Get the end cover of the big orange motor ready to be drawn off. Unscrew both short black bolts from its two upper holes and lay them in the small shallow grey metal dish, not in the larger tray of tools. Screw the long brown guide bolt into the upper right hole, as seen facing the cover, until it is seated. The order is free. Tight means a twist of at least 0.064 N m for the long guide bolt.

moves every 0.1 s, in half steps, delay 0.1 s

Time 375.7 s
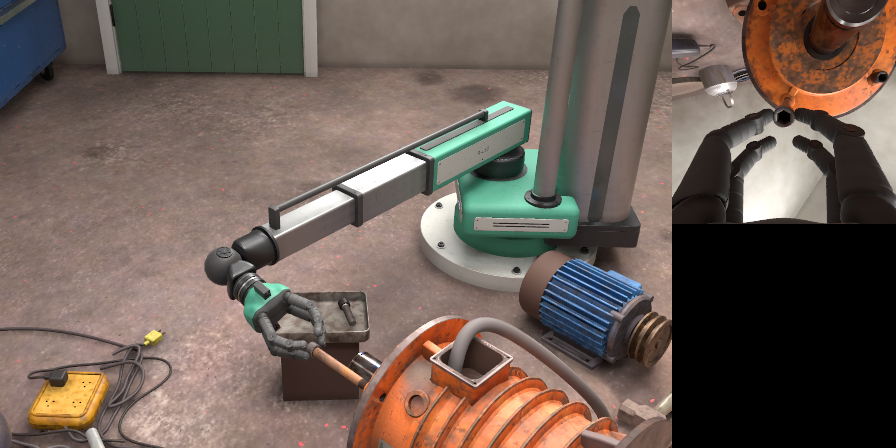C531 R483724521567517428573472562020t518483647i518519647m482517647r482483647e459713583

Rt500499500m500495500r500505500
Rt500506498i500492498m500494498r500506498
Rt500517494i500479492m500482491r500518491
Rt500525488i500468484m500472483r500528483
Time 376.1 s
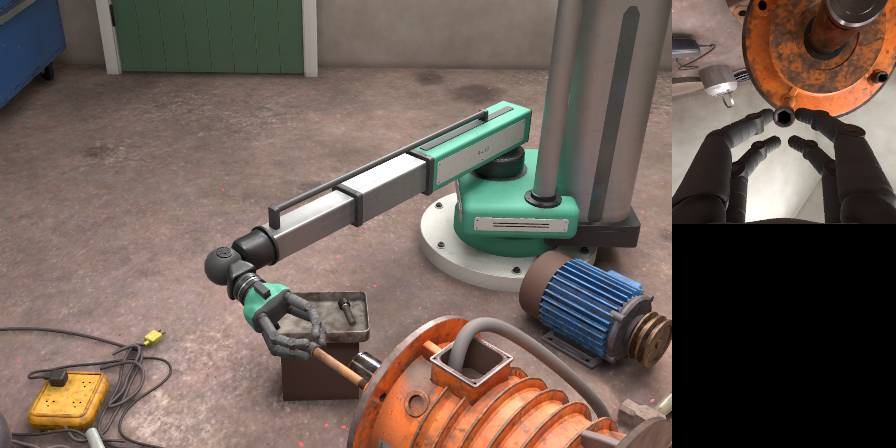C531 R483724521567517428573472562020t518483647i518519646m482511646r482489646e459713583

R498500498516504484500t500526487i500466482m500473483r500526483
R493504493549514452500t500526487i500466482r500525485
R489508491571520432500
R489510491578522427500
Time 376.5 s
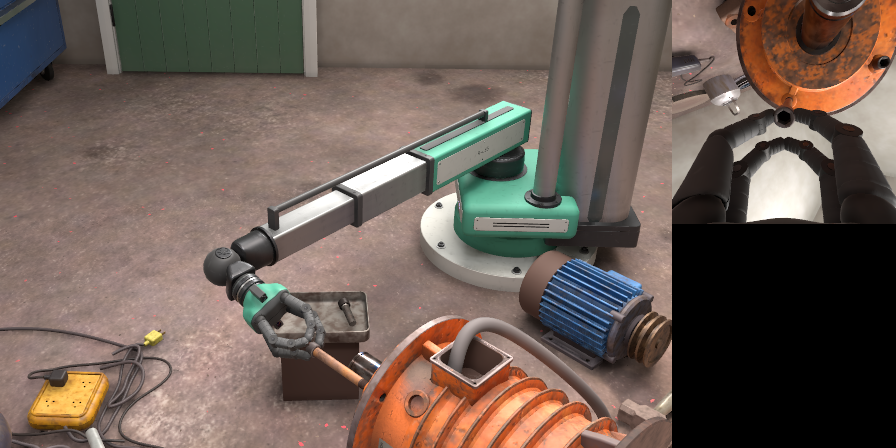C531 R482724520567518428569450552015t518485647i518517645m482505643r482495643e459713582

R491512493580524427500t501526486i500467483
R491516495580526427500
R494518499581526429500i500469485
R496518502581528429500
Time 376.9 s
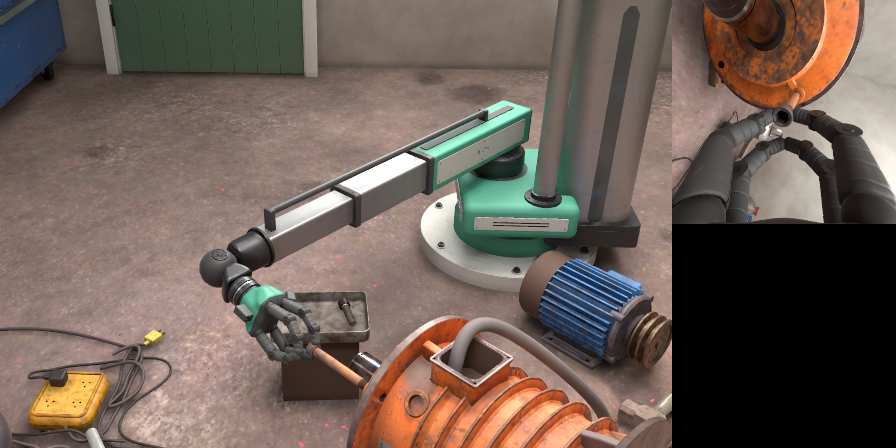C531 R480727519567523429530405498015t518484647i518515644m482505643r482495643e457713580

R500518504581530429500
R503518508581532431500
R505516509579532429500t501528485i499471486
R507512511579532429500
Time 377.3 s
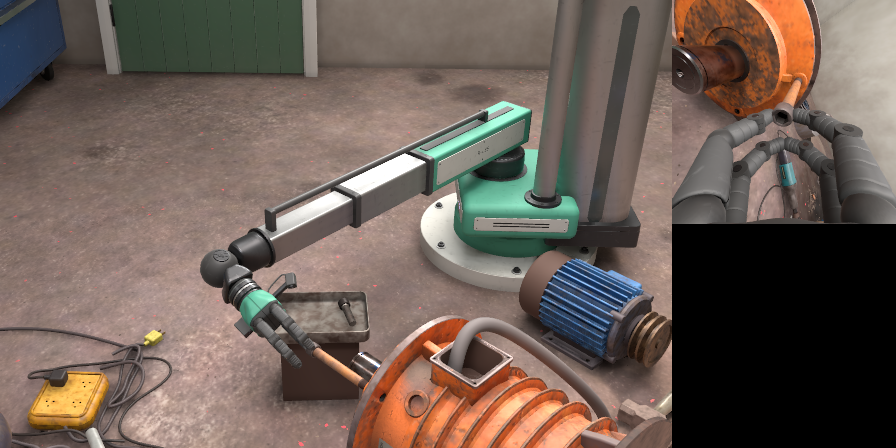C531 R480730520565528430472422444015t518484647i518515644m482505643r482495643e458713581

R509510511576532427500t501526487i499473489m500478488r500522488
R511506511574534425500t501527485i499470485m500476485r500525485
R511504511574534425500i499469485
R513500509574534423500i499467483
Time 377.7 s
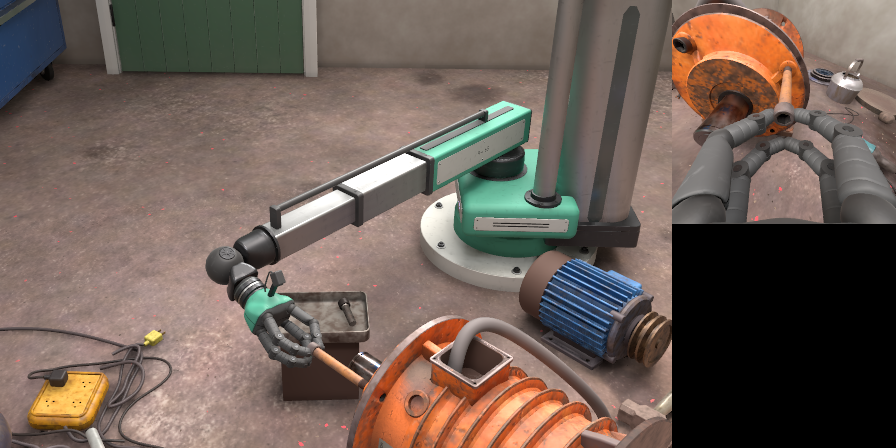C531 R482732523565531431430490430015t518485647i518517646m482505643r482495643e460713584

R513496507572534422500t500526487i499467483
R511494505572534422500t500525488i499465482
R510492501572534422500
R508492499572534420500t501524488i499464480
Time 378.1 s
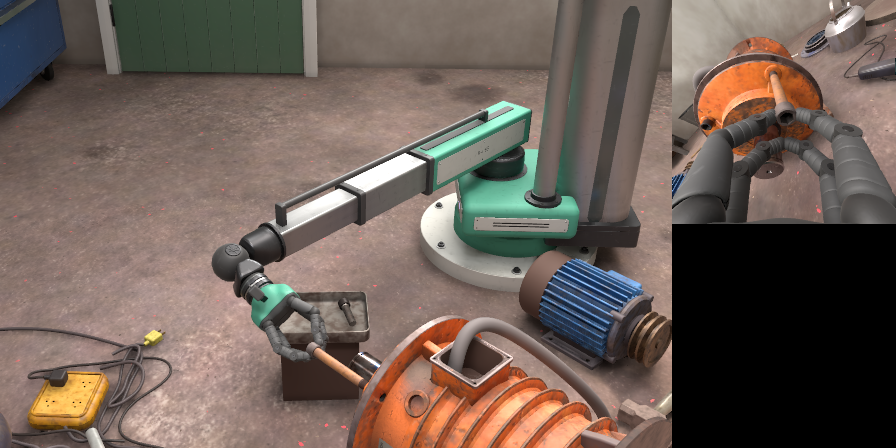C531 R485731526566529431433564462015t518487645i518518647m482505643r482495643e462713586

R508492497569532418500
R506490495569530418500
R503490494571526418500t501523489i499463479
R501490492571524418500
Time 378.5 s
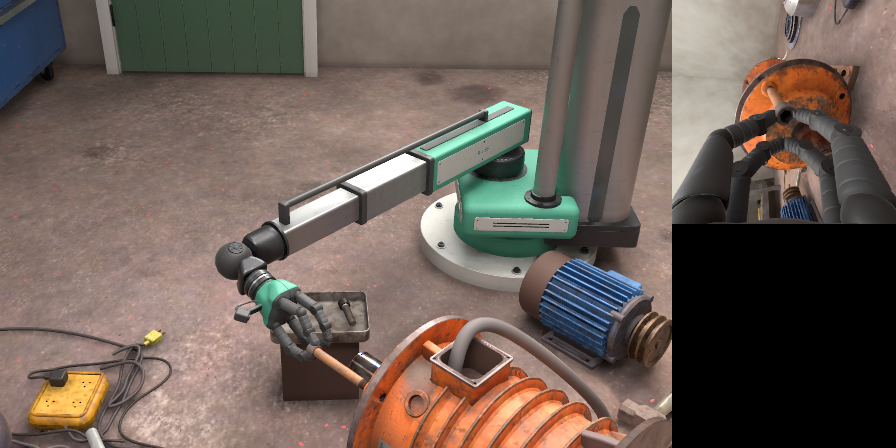C531 R487727526566523429483597516016t517487645i518519648m482505643r482495643e464713587

R499492490571524418500
R497492488573522417500i499464479
R497496490557516435500t501513495i499480492m500487493r500513493
R500500496527508469500t500501500i500501501m500499500r500501500
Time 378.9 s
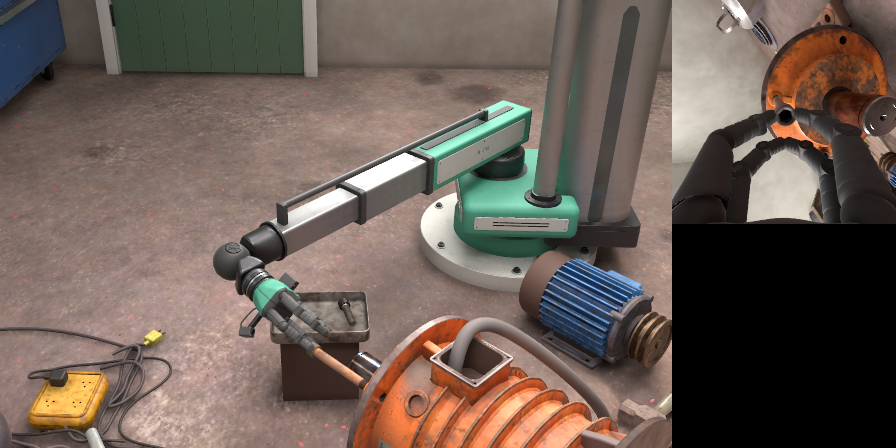C531 R486724524567519428545566559015t517486646i518517647m482505643r482495643e463713586

Rt500499499i500502501m500501500r500499500
R504502498t500499499i500504500m500502500r500498500
Rt500498499i500504500m500503500r500497500
Rt501495500i500506500m500509501r500490501
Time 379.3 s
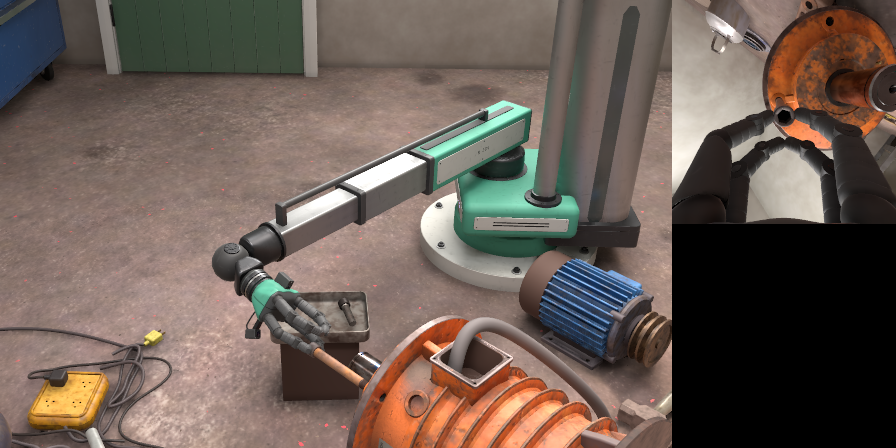C531 R486724523567518428556552565020t517483646i518519648m482507644r482493644e462713585

Rt501494501i500502500m500511502r500488502
Rt501494500m500511502r500489502
Rt501499500i500499499r500493501
Rm500505501r500496501
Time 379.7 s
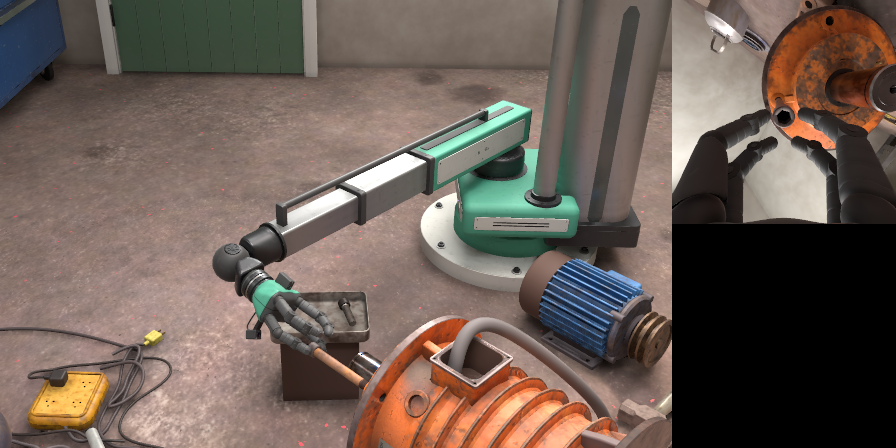C531 R486724523567519428555552565030t518477646i518523647m482517645r482483645e463713585

R500502502484494518500r500497501
R505508508455486551500
R507512509438480573500
R505514508432478580500
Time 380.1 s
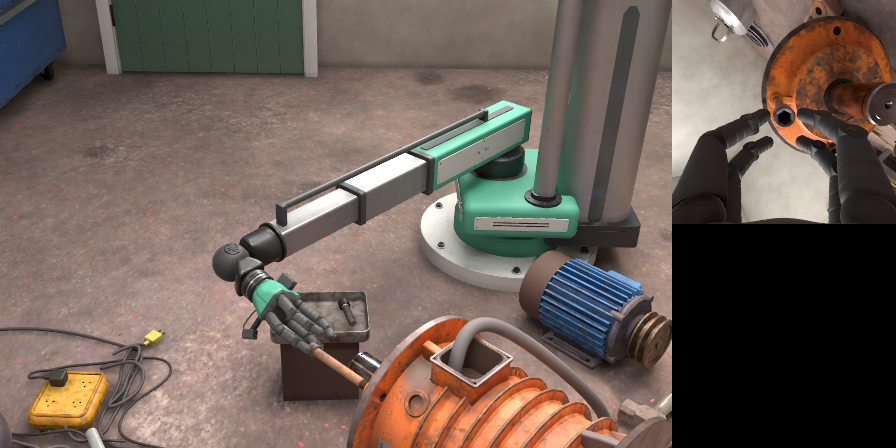C531 R486725524567520428541571558029t519478646i518522647m482522646r482479647e463713586

R501516506431476582500
R498516504431474582500
R496516502433472582500
R494516499433470582500
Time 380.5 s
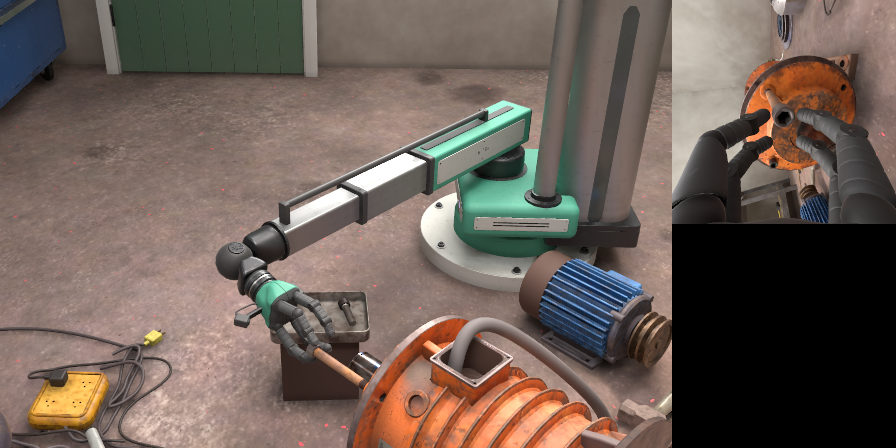C531 R487728525566525429478597514029t519478646i518522647m482522646r482478647e464713587

R492514497432470580500
R489512495432468580500
R487510493430466578500
R485508490430466578500
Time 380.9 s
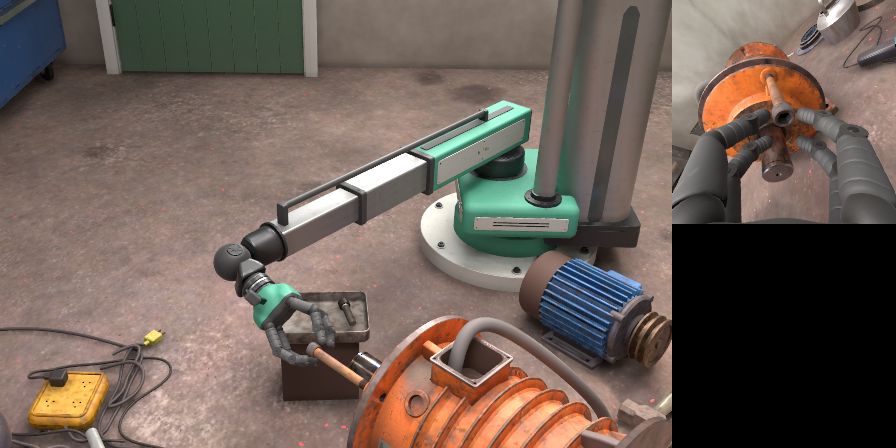C531 R485731525565530430430560461029t519478646i518522647m482522646r482478647e463713585

R487504489430466576500
R489500489428466574500
R489498487426466575500
R489494487426466573500
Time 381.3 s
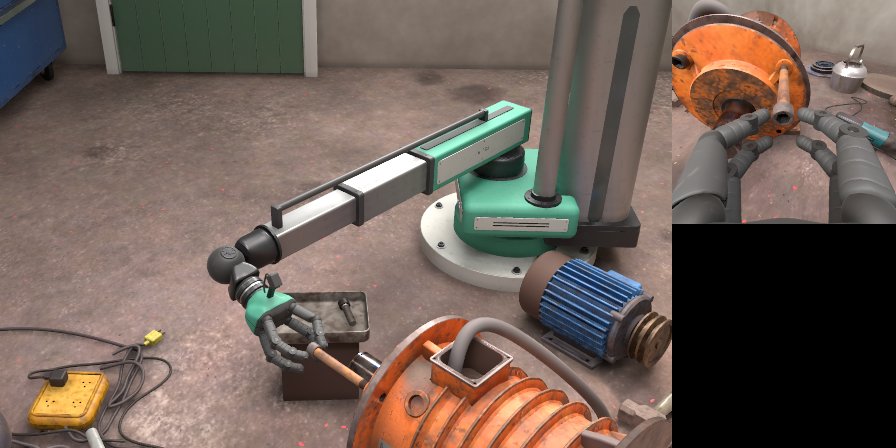C531 R482732523565532431431485429029t519478646i518522647m482522646r482478647e460713583

R492492487425466571500
R495490489423468571500
R497488490421470571500
R499486494421470571500
